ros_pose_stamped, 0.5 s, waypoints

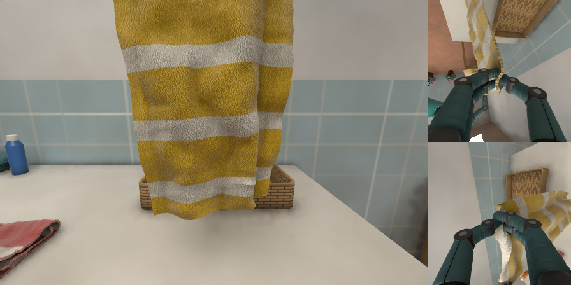R 480 -93 544, 83 -1 -56, -56 0 -83, 0, tips 0 -4 142, 12 -2 141, -12 9 145. L 474 116 542, 42 -64 -65, 91 30 29, 0, tips 0 7 142, 12 -6 145, -12 -8 145. Base. Head 0 12. Camera 201 0 294, 98 0 -21, 0 -100 0
right_pose: {position: {x: 0.4796, y: -0.0930, z: 0.5436}, orientation: {x: -0.625, y: 0.626, z: -0.332, w: 0.328}}
right_gripper: {position: 0.0000}
right_thumb: {thumb_x: 0.0000, thumb_y: -0.0044, thumb_z: 0.1420}
right_index: {index_x: 0.0115, index_y: -0.0020, index_z: 0.1406}
right_middle: {middle_x: -0.0115, middle_y: 0.0090, middle_z: 0.1450}
left_pose: {position: {x: 0.4736, y: 0.1162, z: 0.5419}, orientation: {x: 0.578, y: 0.699, z: -0.125, w: 0.402}}
left_gripper: {position: 0.0000}
left_thumb: {thumb_x: 0.0000, thumb_y: 0.0067, thumb_z: 0.1423}
left_index: {index_x: 0.0115, index_y: -0.0065, index_z: 0.1446}
left_middle: {middle_x: -0.0115, middle_y: -0.0083, middle_z: 0.1448}
base: {forward: 0.0000, left: 0.0000, turn_left: 0.000}
head: {pan: 0.000, tilt: 0.210}

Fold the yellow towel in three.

right_pose: {position: {x: 0.4798, y: -0.0967, z: 0.5435}, orientation: {x: -0.625, y: 0.626, z: -0.332, w: 0.328}}
right_thumb: {thumb_x: 0.0000, thumb_y: 0.0118, thumb_z: 0.1322}
right_index: {index_x: 0.0115, index_y: -0.0079, index_z: 0.1375}
right_middle: {middle_x: -0.0115, middle_y: -0.0087, middle_z: 0.1369}
left_pose: {position: {x: 0.4738, y: 0.1194, z: 0.5417}, orientation: {x: 0.578, y: 0.699, z: -0.125, w: 0.402}}
left_gripper: {position: 0.0007}
left_thumb: {thumb_x: 0.0000, thumb_y: -0.0115, thumb_z: 0.1320}
left_index: {index_x: 0.0115, index_y: 0.0082, index_z: 0.1376}
left_middle: {middle_x: -0.0115, middle_y: 0.0070, middle_z: 0.1371}
base: {forward: -0.0003, left: 0.0006, turn_left: 0.000}
